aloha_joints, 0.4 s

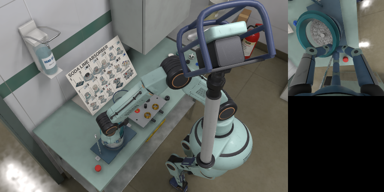R joints -57 31 92 -22 56 -65, 312 418 139, 14 -13 -98, -70 69 -19, 9, tips 0 -19 147, 8 5 144, -8 5 145. Torso joints 247. Base. Camera -167 767 1283, 37 -47 -80, -78 -62 0
[-0.997, 0.540, 1.611, -0.388, 0.972, -1.135, 0.06, 0.000, -0.019, 0.147, 0.008, 0.005, 0.144, -0.008, 0.005, 0.145, 0.247, 0.000, 0.000, 0.000]

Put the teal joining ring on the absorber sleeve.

[-0.997, 0.557, 1.616, -0.403, 0.956, -1.120, 0.00, 0.000, 0.001, 0.136, 0.004, -0.008, 0.139, -0.004, -0.007, 0.140, 0.247, 0.000, 0.000, 0.000]
